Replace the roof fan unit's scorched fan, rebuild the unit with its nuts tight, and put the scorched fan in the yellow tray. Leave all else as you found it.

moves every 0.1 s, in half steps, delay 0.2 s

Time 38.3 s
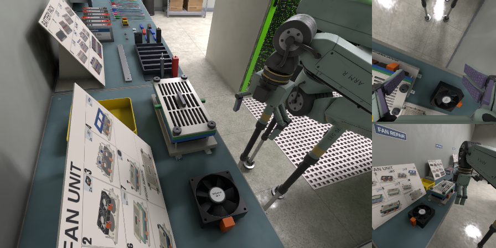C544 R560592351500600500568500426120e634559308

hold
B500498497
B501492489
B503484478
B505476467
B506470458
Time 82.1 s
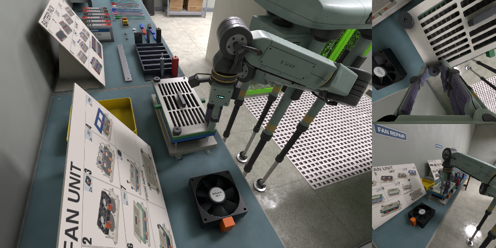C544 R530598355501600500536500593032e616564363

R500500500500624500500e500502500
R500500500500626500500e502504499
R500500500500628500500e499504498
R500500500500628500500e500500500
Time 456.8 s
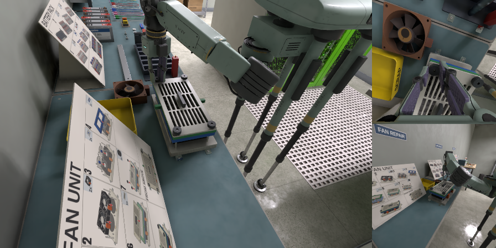C544 R482598410501600499591500541023e551564360

R497500505502626499500e501502497
R499500504500630500500e496506499
R499500503500626500500e497504499
R498500501500628500500e503496501
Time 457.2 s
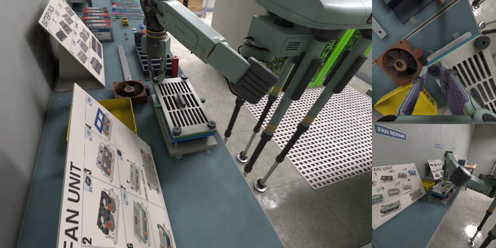C544 R482598411500600500590500456024e551564360

R496500501500614500500e500500500
R496500501501598502500e499504498
R496502501503576501500e503494501
R498500501500554500500
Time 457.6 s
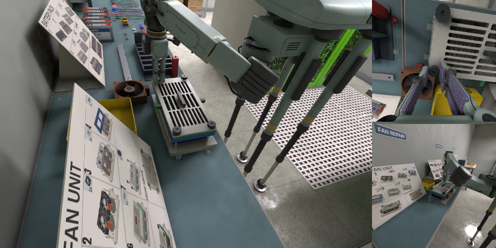C544 R482598411500600499529499404024e551564359

R498500501500528500500
hold
hold
R500500500500500500500
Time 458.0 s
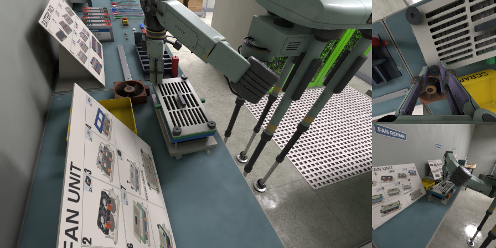C544 R483598411501600500498500400023e551564360

hold
hold
hold
R500500500500500500537
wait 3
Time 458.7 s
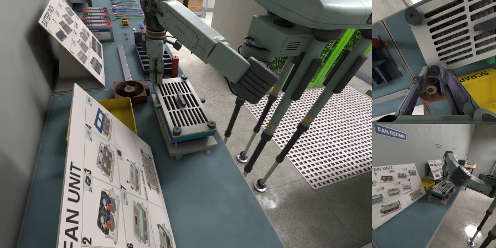C544 R483598411501600500497500400028e552564360

hold
hold
hold
hold
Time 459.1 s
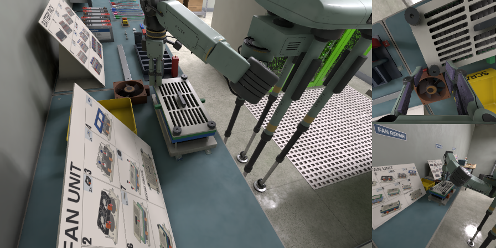C544 R483598411501600500497500400060e552564360

R498500501
R478490503501500502500
R449478506501496502500
R415486511500478500500
R392504512500456500500
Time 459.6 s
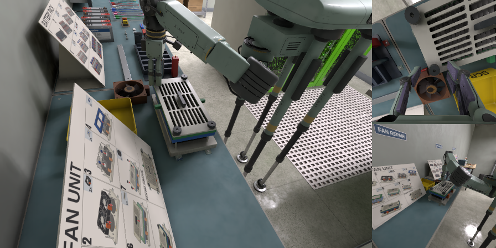C544 R480597411500600500498500400060e548563361

R398528511498450501500
R418542508499456503500
R447550505499472503500
R470554504
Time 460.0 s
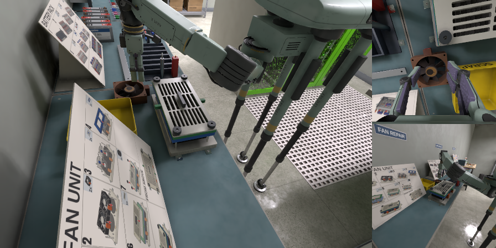C544 R460599413501600500525500403060e534561370

R488542502
R496528501
R498514501
hold
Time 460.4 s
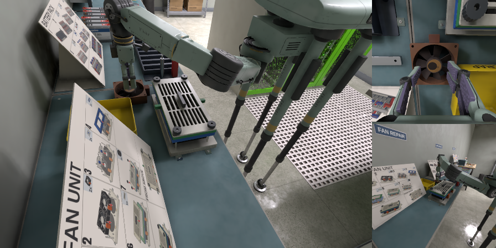C544 R454608414500600500533500406060e531565370

hold
hold
R502502499
R500506500
R499510498
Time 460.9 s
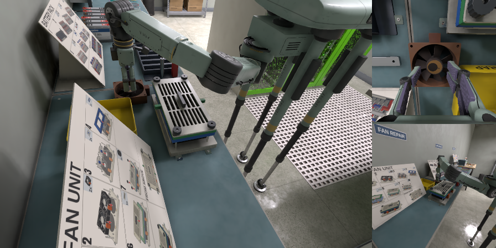C544 R454610414500600500533500406060e531565369

R500510500500498500500
R500510500
R500510500
R499512498
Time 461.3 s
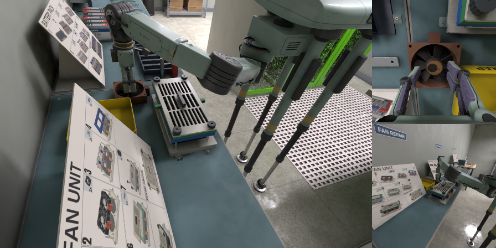C544 R454611414500600500534500406060e531566369

R499512498
R500510500
R500510500
R500508500
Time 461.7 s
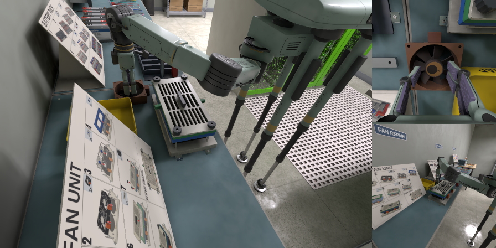C544 R454614414500600500534500406060e531567369

hold
hold
R500500500
hold
